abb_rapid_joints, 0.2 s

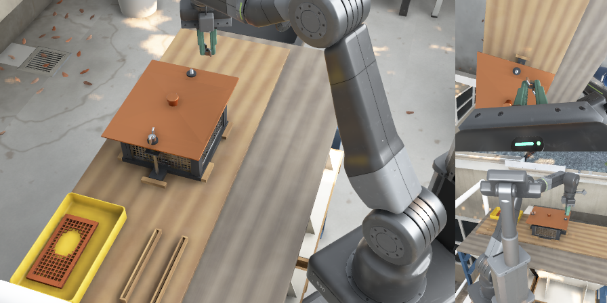R joints 77 38 55 0 86 43, 125 -585 1068, 0 1 -100, -86 50 0, 14. Torso joints 418. Camera 689 357 1894, -37 -57 -73, -83 55 -1
MoveAbsJ [77.3,38.4,55.4,-0.1,86.5,42.9], vmax, fine, tool0;
g_MoveTo 13.9;
Set_torso [417.8];

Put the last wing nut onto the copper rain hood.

MoveAbsJ [75.6,42.1,49.9,0.1,88.0,43.9], vmax, fine, tool0;
g_MoveTo 0.0;
